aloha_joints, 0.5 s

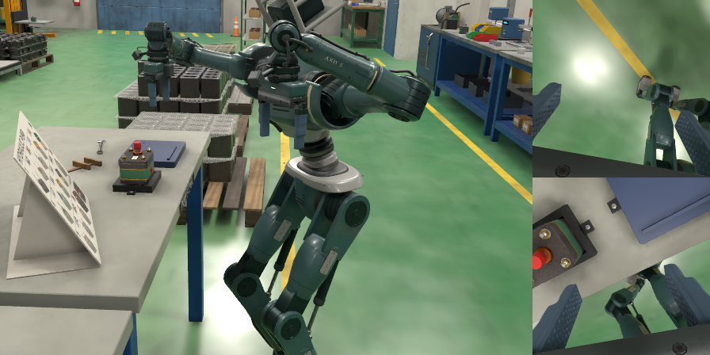R joints 99 65 -75 117 -76 108 101, 373 -279 235, -1 0 -100, -71 -70 1, 80. L joints 150 79 -122 103 106 -115 31, 351 438 294, 0 1 -100, 12 -99 -1, 110. Torso joints 392. Base. Camera 970 1476 623, -46 -82 -33, -88 48 3
[2.610, 1.386, -2.123, 1.805, 1.848, -1.999, 0.545, 1.00, 1.723, 1.130, -1.313, 2.049, -1.319, 1.894, 1.760, 0.73, 0.392, 0.000, 0.000, 0.000]

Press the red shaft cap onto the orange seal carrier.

done
